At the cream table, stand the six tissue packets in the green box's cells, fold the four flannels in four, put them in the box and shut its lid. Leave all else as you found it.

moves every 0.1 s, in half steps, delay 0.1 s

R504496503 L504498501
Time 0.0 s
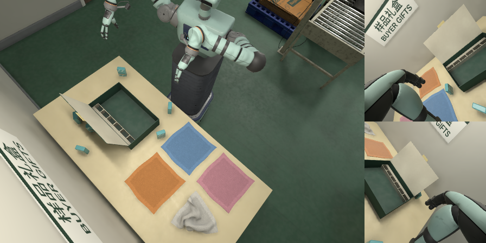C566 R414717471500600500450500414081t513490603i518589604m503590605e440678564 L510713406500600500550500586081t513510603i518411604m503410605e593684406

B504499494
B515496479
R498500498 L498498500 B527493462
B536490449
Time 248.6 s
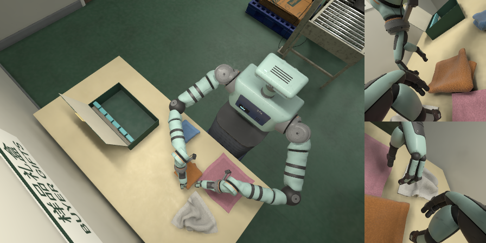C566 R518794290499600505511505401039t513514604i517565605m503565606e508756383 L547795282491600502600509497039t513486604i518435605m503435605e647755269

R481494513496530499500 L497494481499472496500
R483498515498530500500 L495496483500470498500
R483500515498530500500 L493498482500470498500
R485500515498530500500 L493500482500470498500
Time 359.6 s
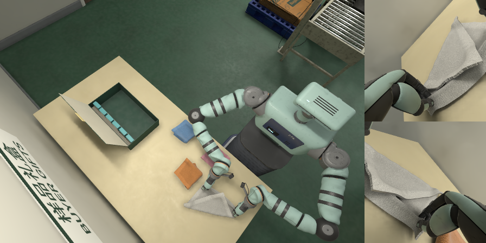C566 R555807284500600500437500422000t512535603i516548605m503546604e535753368 L594807253500600500563500578000t512465603i515452604m504452604e667736234

R507452497503502496500 L501452494502502498500
R505448497503502496500 L501450492503502496500
R505448497504502499500 L503448494503502496500
R507448497504502499500 L503448494503502496500
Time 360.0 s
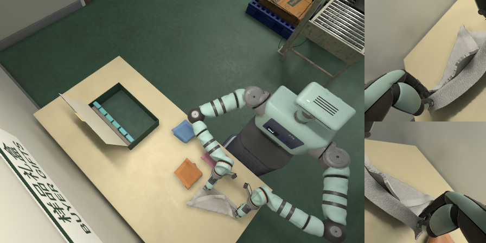C566 R556797283502600502436503423000t512535603i516548605m503546604e533748366 L594797252502600502564497577000t512465603i515452604m504452604e669729233

R507448495503502496500 L503448494504502499500
R507448497503502496500 L503448494504502499500
R508448500505502497500 L505448497503502496500
R512448502505502497500 L508448500503502496500e506460501
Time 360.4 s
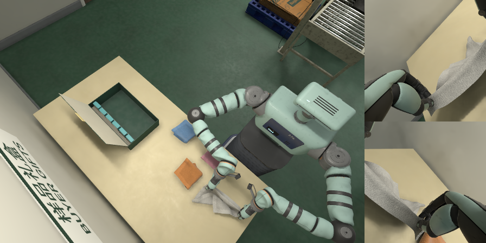C566 R557786282504600505435506424000t512535603i516548605m503546604e532741363 L594786250504600505565494576000t512465603i515452604m504452604e672722232

R513448505505502497500 L512448502505502497500
R515448509505502497500 L513448507505502495500
R517448509505502497500 L513448507503502494500
R517450509505502497500 L513450507503502496500
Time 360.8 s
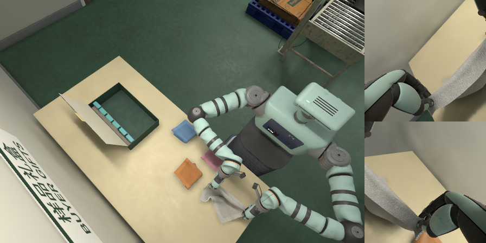C566 R560775283507599508434511426000t512535603i516548605m503546603e532733360 L597775251507599508566489574000t512465603i515452604m504452604e675713232

R517450509505502497500 L515450509505502497500
R516450511505502497500 L515450509505502495500
R518452514505502497500 L517454509505502497500
R519460516503502496500 L517462516503502496500
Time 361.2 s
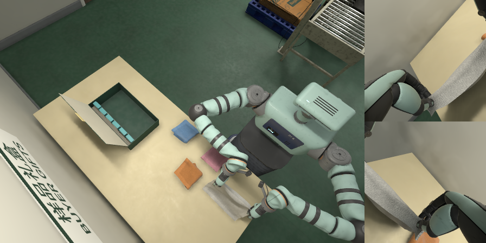C566 R564763286510599512433515427000t512535603i516547605m503546603e532722358 L600763253510599511567485573000t512465603i515452604m504453604e679705233

R523468521503502496500 L519468520
R522474523 L520472522502500498500
R520478522 L522478523502500498500
R519482520502500498500 L519482518
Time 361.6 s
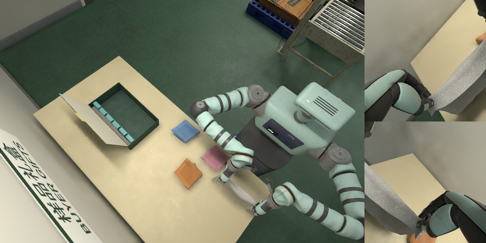C566 R568758289511599512433517428000t512534603i516547605m503546603e532717359 L604758256511599513567483572000t512465603i515452604m504453604e681701234

R513486515 L512488512
L507492507
hold
hold
